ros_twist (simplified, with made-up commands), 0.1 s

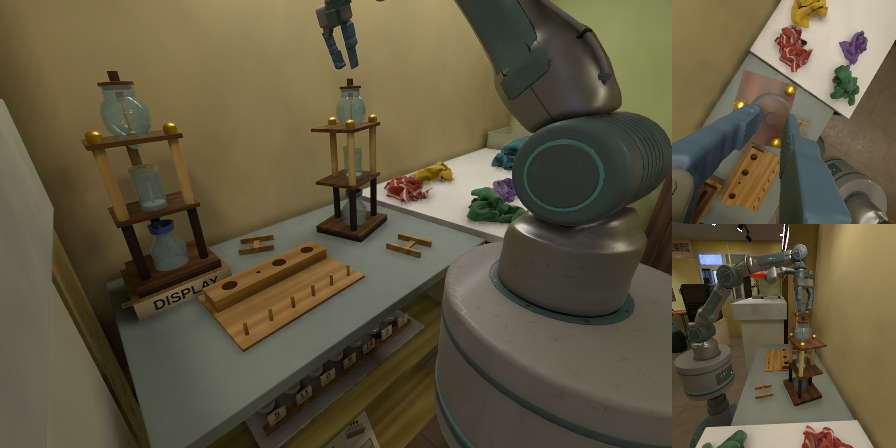R 676 55 508, 13 -29 -95, -79 -61 8, 29. Base. Camera -227 411 453, 87 -27 -41, -32 -95 -6

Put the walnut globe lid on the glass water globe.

twist: {linear: {x: -0.055, y: 0.012, z: 0.125}, angular: {x: 0.00, y: 0.00, z: 0.00}}
gripper: {position: 0.029}
cmd_vel: {linear: {x: 0.000, y: 0.000}, angular: {z: 0.00}}
